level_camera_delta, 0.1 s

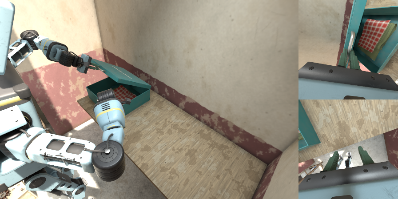R -148 680 570, 16 98 13, 60 0 -80, 61. L -344 559 952, 59 58 57, -42 82 -40, 10. Base. Camera 924, 1 66 75, 100 -2 0

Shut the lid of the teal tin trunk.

R500500500 L486529487499501502490 B500500500
